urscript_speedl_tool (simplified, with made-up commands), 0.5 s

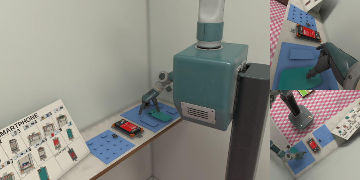R 47 728 1279, -2 100 -1, -97 -2 -26, 72, tips 15 -13 123, 15 105 123, 6 43 74, -10 40 66, -22 39 60. Base. Camera 1630, -2 41 91, 100 5 0

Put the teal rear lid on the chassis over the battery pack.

speedl(in_tool([-0.003, -0.109, 0.020, -0.01, 0.01, -0.71]), a=5)
rq_move(64)
set_thumb([0.000, 0.000, 0.000])
set_index([0.000, 0.000, 0.000])
set_middle([0.000, 0.000, 0.000])
set_ring([0.000, 0.000, 0.000])
set_little([0.000, 0.000, 0.000])
set_base([0.000, 0.000, 0.000])
